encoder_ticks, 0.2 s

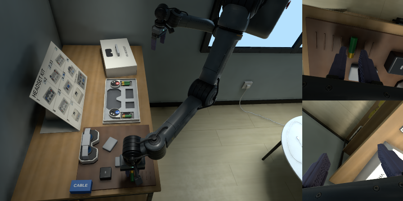R joints 19 -7 -37 86 21 -107 17, 463 11 200, 0 0 -100, 0 100 0, 94. L joints -4 21 80 63 -45 -80 -85, 128 714 54, 0 0 -100, 76 65 0, 26. Torso joints 586. Base. Camera -76 994 882, 33 -60 -73, -83 -55 8
2261,1967,1627,3031,2282,836,2247,94,2008,2284,2956,2763,1533,1141,1078,26,586,0,0,2048

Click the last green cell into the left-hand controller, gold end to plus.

2261,1967,1626,3030,2282,836,2247,94,2006,2287,2948,2759,1538,1142,1080,26,586,0,0,2048
